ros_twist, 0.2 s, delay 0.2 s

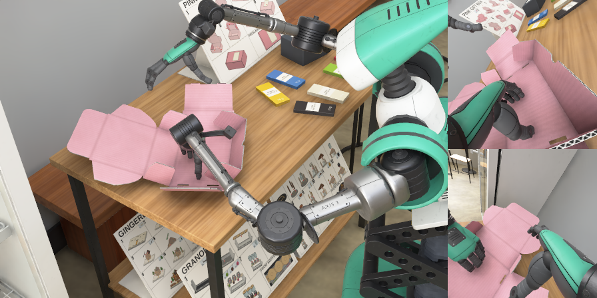R 714 -55 164, -9 26 -96, 93 37 2, 96, tips 15 -33 109, 21 127 109, 4 128 110, -12 128 107, -30 124 85. L 633 83 17, 2 0 -100, -24 97 0, 64, tips 14 -6 124, 21 -86 125, 4 -85 125, -12 -86 121, -28 -88 109. Base. Camera 213 1254 1040, 22 -75 -62, -97 -24 -6

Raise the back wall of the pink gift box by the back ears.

right_twist: {linear: {x: 0.003, y: 0.031, z: -0.016}, angular: {x: 0.18, y: 0.35, z: -0.57}}
right_gripper: {position: 0.096}
right_thumb: {thumb_x: 0.001, thumb_y: 0.013, thumb_z: 0.012}
right_index: {index_x: 0.000, index_y: -0.006, index_z: 0.006}
right_middle: {middle_x: 0.000, middle_y: 0.000, middle_z: 0.000}
right_ring: {ring_x: 0.000, ring_y: 0.000, ring_z: 0.000}
right_little: {little_x: -0.001, little_y: -0.002, little_z: 0.005}
left_twist: {linear: {x: 0.000, y: 0.000, z: 0.000}, angular: {x: 0.00, y: 0.00, z: 0.00}}
left_gripper: {position: 0.061}
left_thumb: {thumb_x: 0.000, thumb_y: 0.000, thumb_z: 0.000}
left_index: {index_x: 0.000, index_y: 0.000, index_z: 0.000}
left_middle: {middle_x: 0.000, middle_y: 0.000, middle_z: 0.000}
left_ring: {ring_x: 0.000, ring_y: 0.000, ring_z: 0.000}
left_little: {little_x: 0.000, little_y: 0.000, little_z: 0.000}
cmd_vel: {linear: {x: 0.000, y: 0.000}, angular: {z: 0.00}}
